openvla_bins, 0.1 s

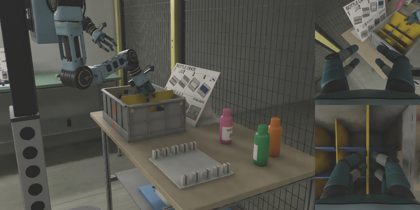R -37 -39 1476, 45 79 41, 44 20 -87, 0, tips 19 -6 130, 19 7 130, -19 7 130, -19 -7 130. L -275 -343 1833, 74 67 -7, -32 26 -91, 40, tips 19 28 131, 19 -28 131, -19 -28 131, -19 28 131. Base. Camera 525, -2 -96 -27

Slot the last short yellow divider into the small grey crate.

128 138 131 128 128 128 0 128 128 128 128 128 128 128 128 128 128 128 128 128 128 128 128 128 128 92 128 128 128 128 128 128 128 128 128 128 128 128 128 128 128
